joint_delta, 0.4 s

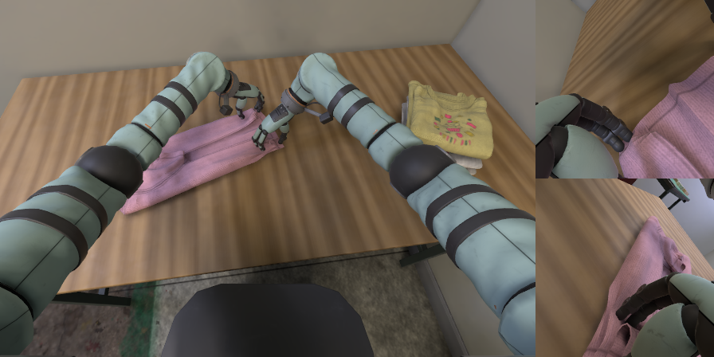R joints 65 16 -37 52 116 -101 -48, 539 -10 17, -2 5 -100, -37 93 5, 40, tips 12 13 104, 18 65 105, 4 65 105. L joints 65 17 -30 49 77 -69 -15, 655 50 15, 6 1 -100, -56 83 -2, 39, tips 12 -13 104, 17 -65 105, 3 -65 105. Torso joints 224. Base. Head 0 52. Camera 142 0 530, 49 0 -87, 0 -100 0

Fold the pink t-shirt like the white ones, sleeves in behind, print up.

R498497498503496504501461t502525494i499484497m500490498 L490505501514500500502462t502475495i500516497m501511498 E499500
